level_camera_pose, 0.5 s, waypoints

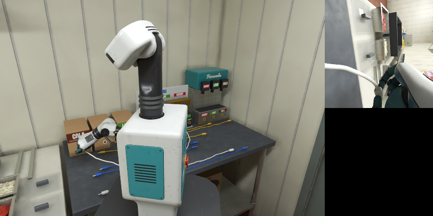R -453 636 1011, -52 74 42, -65 -2 -76, 4, tips 18 33 106, 19 59 108, 6 45 62, -10 43 56, -22 42 51. Base. Camera 753, 0 35 94, 100 0 0
R387659503448574542435498424004t500500500i500500500m500500500r500500500l500500500 B500500500

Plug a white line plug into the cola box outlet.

R375660521468575557412500452000t501516492i502483490l501499500
